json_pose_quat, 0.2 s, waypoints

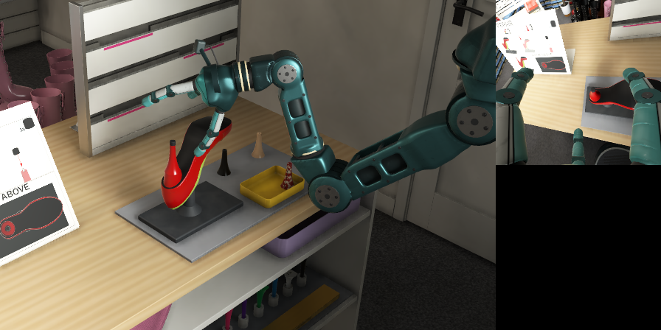R 650 78 1208, 71 6 -71, -48 -69 -54, 148, tips 0 -84 152, 73 42 153, -73 42 153. Base. Camera -67 1321 1955, 35 -78 -52, -90 -44 5
{"arm": {"position": [0.650, 0.078, 1.208], "rotation": [0.176, -0.853, 0.354, -0.340], "gripper": 0.148, "thumb": [0.000, -0.084, 0.152], "index": [0.073, 0.042, 0.153], "middle": [-0.073, 0.042, 0.153]}, "base": [0.000, 0.000, 0.000]}

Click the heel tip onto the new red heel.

{"done": true}
